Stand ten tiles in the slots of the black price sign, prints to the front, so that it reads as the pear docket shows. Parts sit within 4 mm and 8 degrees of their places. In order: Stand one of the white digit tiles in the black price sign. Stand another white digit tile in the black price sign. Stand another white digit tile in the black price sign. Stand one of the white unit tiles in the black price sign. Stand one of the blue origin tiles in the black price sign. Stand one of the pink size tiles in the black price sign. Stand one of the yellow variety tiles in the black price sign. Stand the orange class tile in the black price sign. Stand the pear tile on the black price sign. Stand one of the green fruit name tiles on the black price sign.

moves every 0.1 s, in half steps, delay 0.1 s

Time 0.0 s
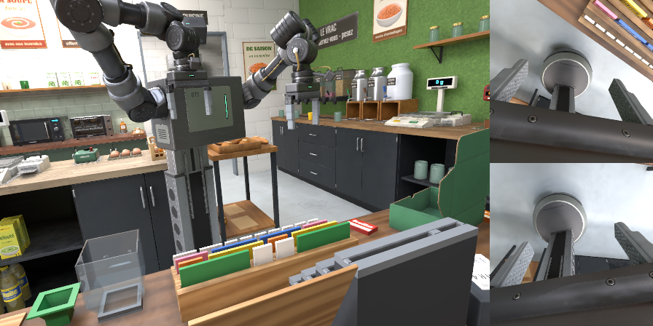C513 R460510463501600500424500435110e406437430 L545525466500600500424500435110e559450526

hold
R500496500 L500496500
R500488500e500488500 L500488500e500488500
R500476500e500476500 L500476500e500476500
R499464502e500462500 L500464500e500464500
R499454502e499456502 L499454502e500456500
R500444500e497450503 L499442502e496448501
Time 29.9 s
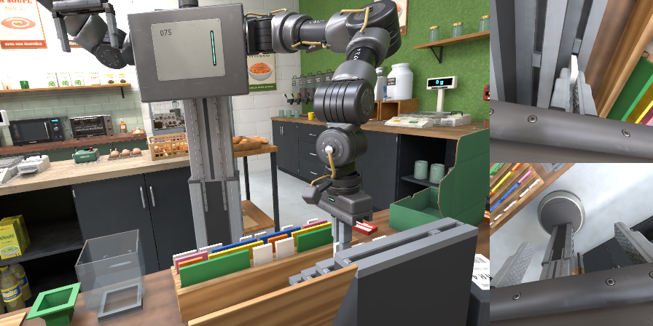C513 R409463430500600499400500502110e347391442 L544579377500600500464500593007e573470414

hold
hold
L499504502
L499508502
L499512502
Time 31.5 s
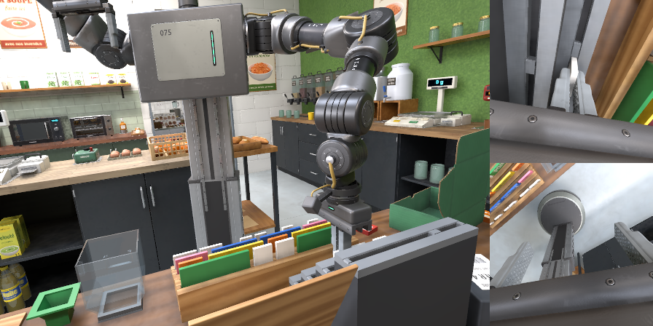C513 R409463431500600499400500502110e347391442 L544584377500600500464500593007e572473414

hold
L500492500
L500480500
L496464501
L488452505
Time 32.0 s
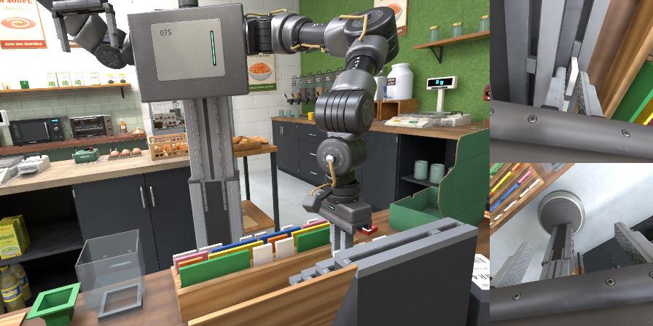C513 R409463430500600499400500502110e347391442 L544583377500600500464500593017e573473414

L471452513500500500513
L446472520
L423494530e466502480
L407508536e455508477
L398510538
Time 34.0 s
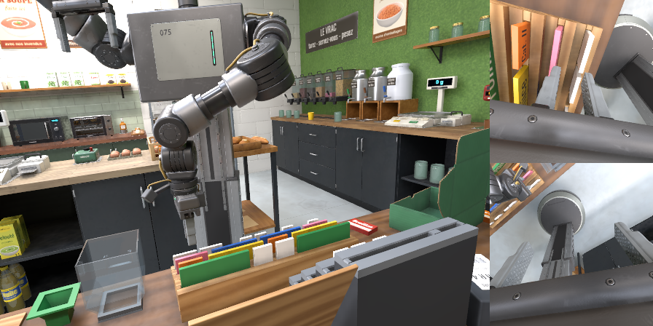C513 R409463430500600499400500502110e347391442 L458586410500600500464500593030e512487407

L488532505
L498518499
L502506501
hold
hold
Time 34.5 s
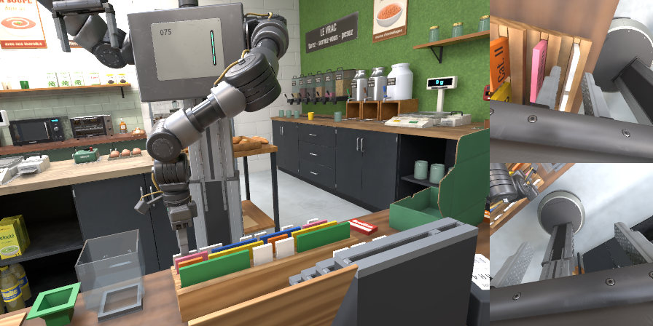C513 R409463430500600499400500502110e347391442 L454592412500600500464500593030e506492410

L500506500500500500493
L500516500
L499526502
L499530502
L501530502
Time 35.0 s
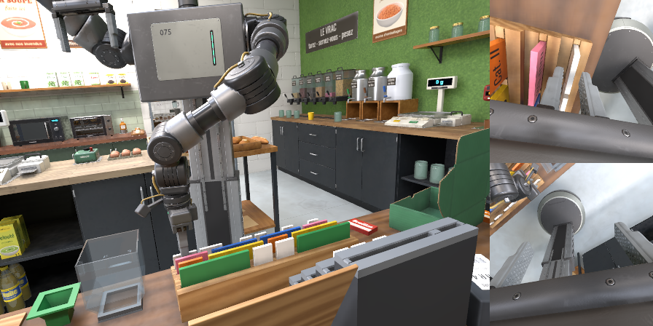C513 R409463430500600499400500502110e347391442 L454595412500600500464500593023e506493411

L500522500
L500512500
hold
hold
L500500500500500500477
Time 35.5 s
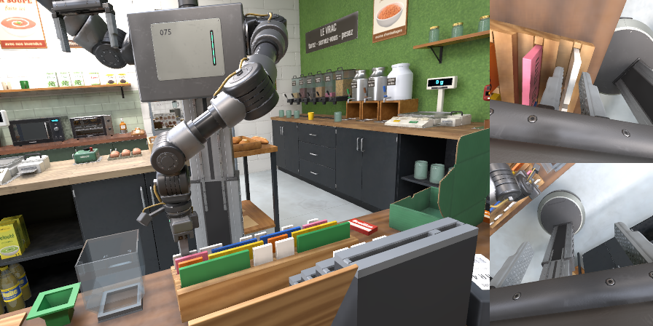C513 R409463430500600499400500502110e347391442 L454600412500600500464500593023e505496413

hold
hold
hold
L500496500
L500484500
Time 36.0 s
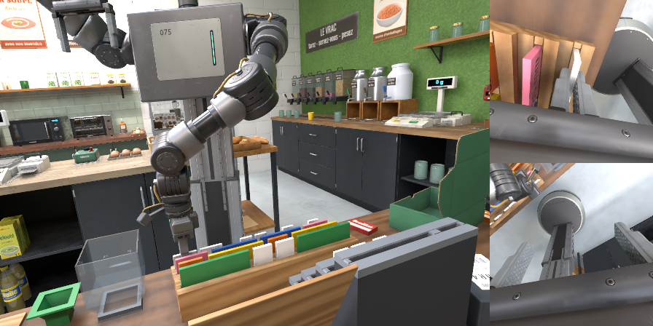C513 R409464430500600499400500502110e347391442 L454600412500600500464500593007e505496413

L500464500
L502436501
L505412497e519444468
L522400488e533432464
L542404477e550432464
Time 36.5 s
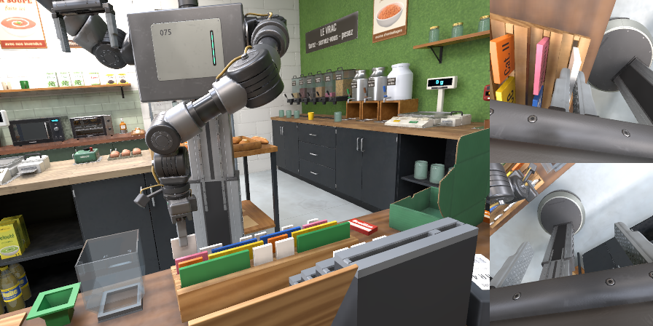C513 R409464430500600500400500502110e347391442 L455586412499600500464500593007e508490408

L567426461e573444471
L587454450e589454477
L599480443
L604494442
L606498443
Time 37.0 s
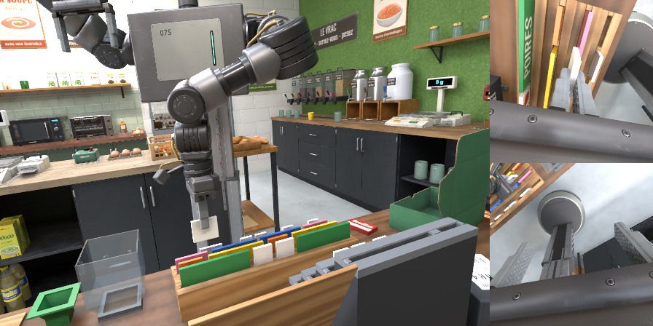C513 R409463430500600499400500502110e347391442 L474572401500600500464500593007e525476402

L604498442
L604498440
L604500442e578480512
L604500442e568476511
L604498442
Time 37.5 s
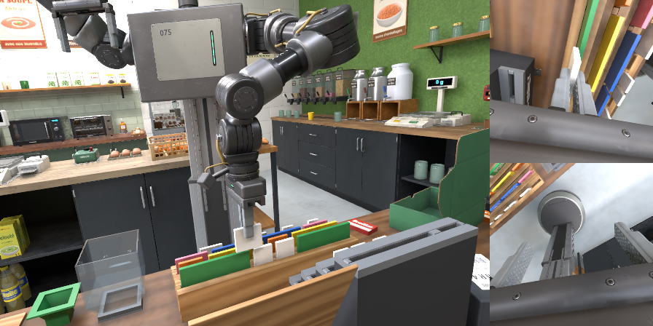C513 R409463430500600499400500502110e347391442 L499572387500600500465500594007e547473404

L602496441
L599500445
L589512450
L572524460
L544534475
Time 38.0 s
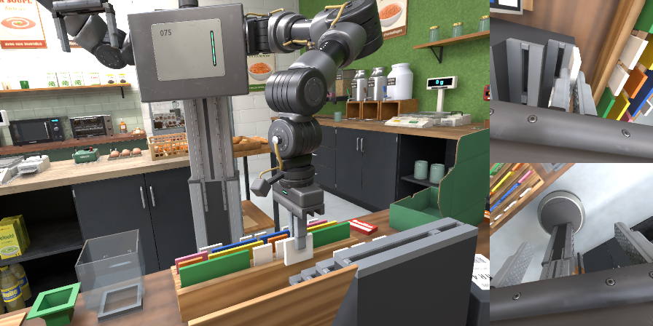C513 R409463430500600499400500502110e347391442 L523573373500600500464499593007e560469407

L520536489
L505526497
hold
hold
hold
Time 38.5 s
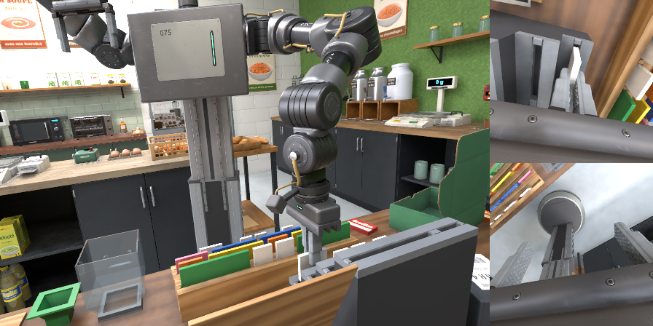C513 R409464430500600499400500502110e347391442 L528579371500600500464500593007e560473408

hold
L498500499
L498504501
L498508501500498500500
L499510502
L500510500
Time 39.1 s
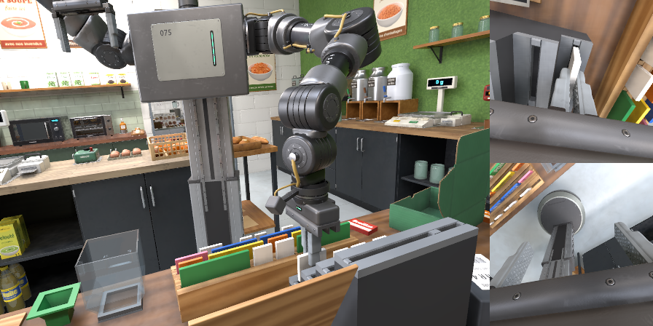C513 R409464430500600499400500502110e347391442 L527580371500600500464500593007e560474408

L500512500
L500512500
L500512500
L500510500
hold
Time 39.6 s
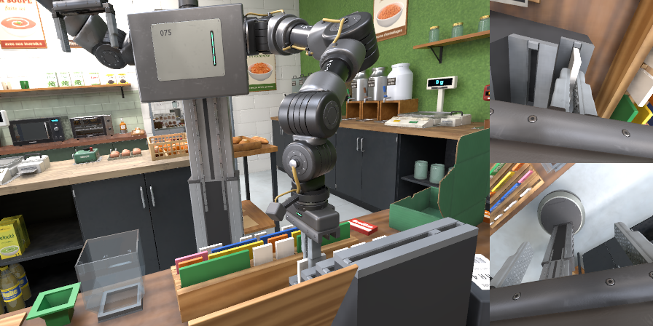C513 R409463430500600499400500502110e347391442 L527583371500600500464500593007e559476408

hold
hold
L500500500500500500510
hold
hold
hold
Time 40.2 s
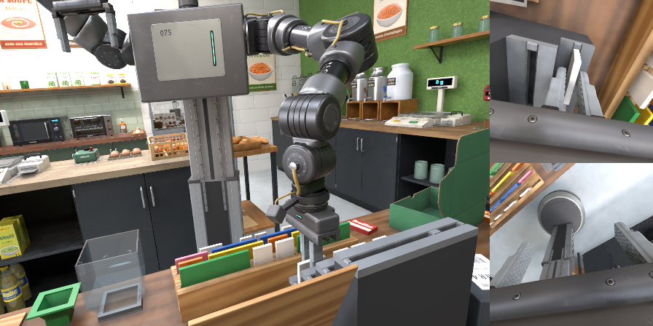C513 R409463430500600499400500502110e347391442 L527584371500600500464500593017e559477408

L499494502
L499478502
L497462503e511468497
L491450510
L476458526500502500513
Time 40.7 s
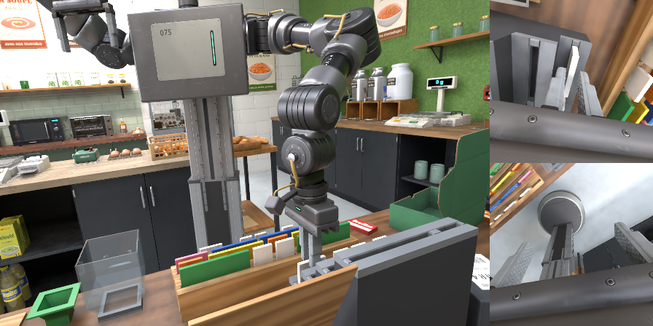C513 R409463430500600499400500502110e347391442 L527579371500600500464500593017e560474408

L455482550
L438506566
L426518577
L421522582
L420524585e460530493
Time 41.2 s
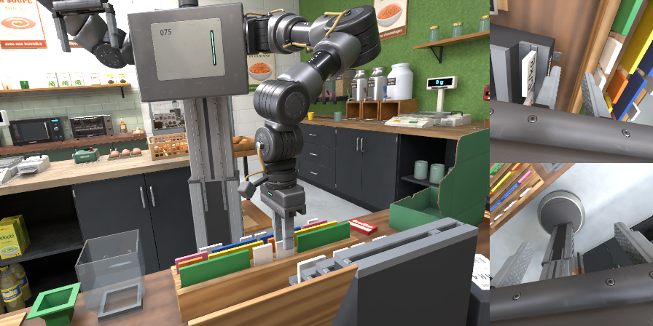C513 R409463430500600499400500502110e347391442 L514577385500600500464500593030e560473408

L420522583e452532493
L420522585e446534493
L425522581e443536496
L431524576
L444524559
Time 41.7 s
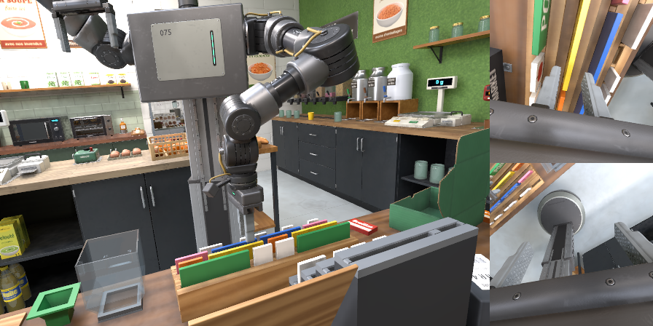C513 R409463430500600499400500502110e347391442 L494583406500600500464500593030e548481406

L467530536
L487528517
hold
hold
hold
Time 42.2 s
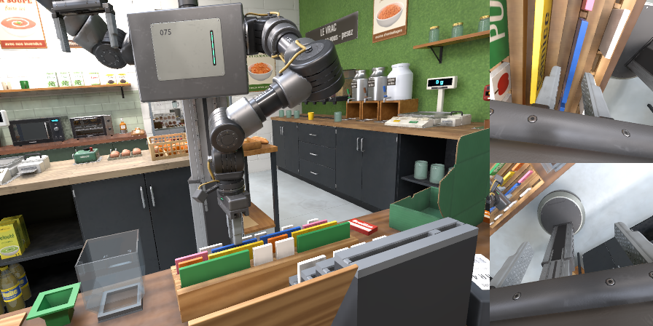C513 R409463430500600499400500502110e347391442 L488588413500600500464500593030e541488407

L498500499
L498500499500500500493
L498508501
L499516502
L499526502
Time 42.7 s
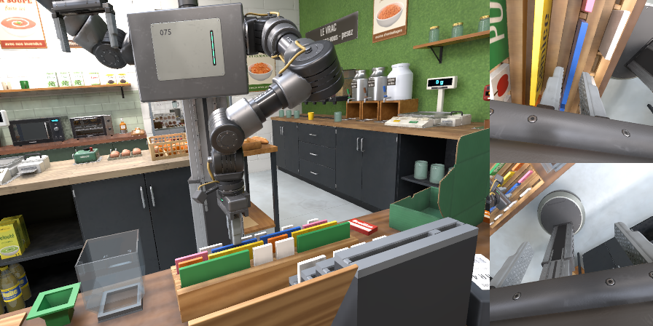C513 R409464430500600499400500502110e347391442 L488589413500600500464500593023e541488407

L500530500
L500528500
L500524500
L500514500
hold
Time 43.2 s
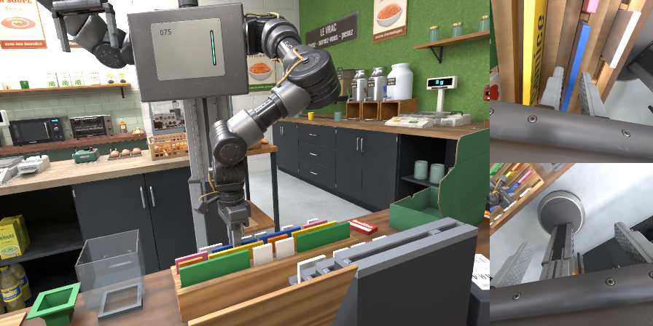C513 R409463430500600499400500502110e347391442 L488596413500600500464500593023e539493409

hold
L500500500499498502477
hold
L502500501500500500500
hold
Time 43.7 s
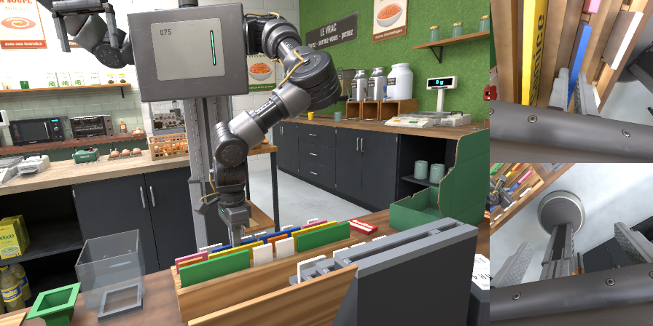C513 R409463430500600499400500502110e347391442 L488596413499600500464500593007e540493410

L500498500
L500486500
L500468500
L502440499e509458482
L507418496e515442477
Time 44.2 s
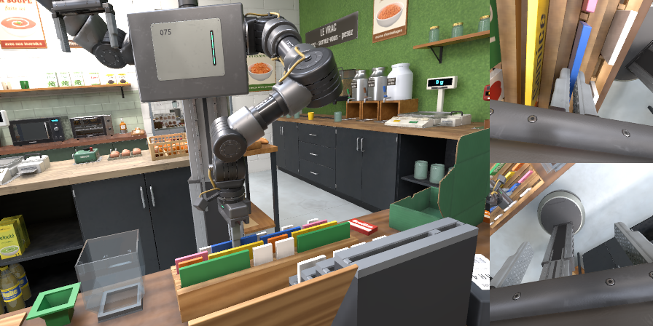C513 R409464430500600499400500502110e347391442 L488592413500600500464500593007e540492409

L527408485e533430478
L547412474
L572432460
L588456452
L600476447
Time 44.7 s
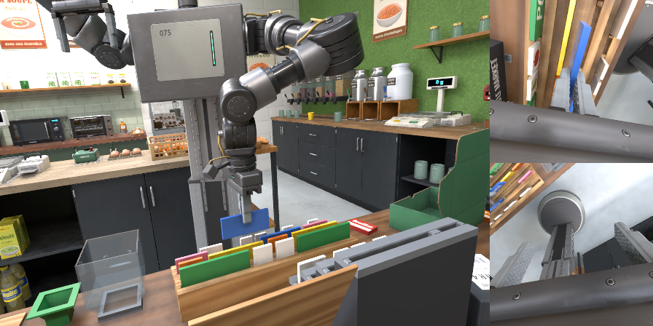C513 R409464430500600499400500502110e347391442 L498572407500600500464500593007e550476405

L603484444
L601490445e573468527
L599490445
L599488445
L601488445
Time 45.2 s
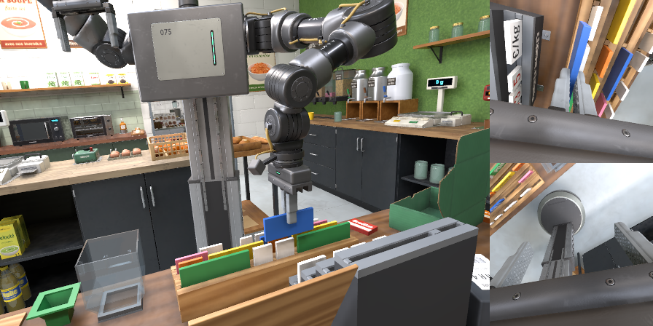C513 R409463430500600499400500502110e347390442 L524569393500600500464500593007e570468412

L601488445
L601490445
L599490445
L598488447e521480512
L589490450
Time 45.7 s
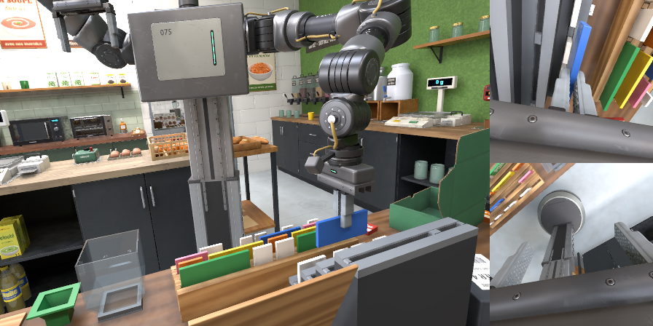C513 R409463430500600499400500502110e347391442 L549566379499600500464499593007e582464418

L578496458
L551508473
L527520485
L510518494
L502508499
